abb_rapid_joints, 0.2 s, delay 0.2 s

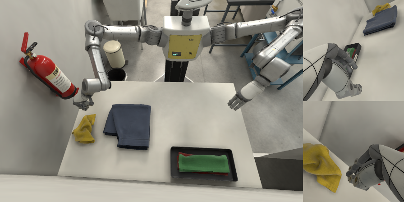R joints 106 89 -119 99 72 -82 113, 604 -634 127, 1 -2 -100, 13 -99 3, 0, tips 18 48 132, 26 57 136, 6 51 134, -11 55 131. L joints 124 86 -111 119 119 -38 -3, 596 240 223, 7 -8 -99, -63 77 -10, 40, tips 14 -23 134, 25 -79 135, 7 -79 135, -11 -79 131. Torso joints 554. Base. Camera 984 -165 919, -48 -6 -87, -5 100 -4
T_ROB_R: MoveAbsJ [106.3,89.3,-118.6,99.3,71.6,-81.7,113.3], vmax, fine, tool0;
T_ROB_R: g_MoveTo 0.0;
T_ROB_R: Set_thumb [18.3,48.0,132.2];
T_ROB_R: Set_index [26.4,56.7,136.2];
T_ROB_R: Set_middle [6.0,51.4,133.6];
T_ROB_R: Set_ring [-11.1,55.3,130.9];
T_ROB_L: MoveAbsJ [123.8,85.5,-110.6,119.0,119.0,-38.0,-3.2], vmax, fine, tool0;
T_ROB_L: g_MoveTo 39.8;
T_ROB_L: Set_thumb [14.0,-22.6,134.0];
T_ROB_L: Set_index [24.6,-78.6,135.3];
T_ROB_L: Set_middle [6.6,-78.7,134.9];
T_ROB_L: Set_ring [-11.2,-79.1,131.3];
Set_torso [553.6];
Set_base [0.0,0.0,0.0];

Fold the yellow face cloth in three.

T_ROB_R: MoveAbsJ [104.8,87.7,-118.6,97.7,72.1,-81.3,114.9], vmax, fine, tool0;
T_ROB_R: g_MoveTo 22.4;
T_ROB_R: Set_thumb [15.1,28.0,133.4];
T_ROB_R: Set_index [28.4,72.8,137.1];
T_ROB_R: Set_middle [5.9,70.0,136.4];
T_ROB_R: Set_ring [-11.1,67.0,131.1];
T_ROB_L: Set_thumb [14.3,-22.3,134.0];
T_ROB_L: Set_middle [6.5,-78.7,134.9];
Set_base [0.1,0.0,0.0];
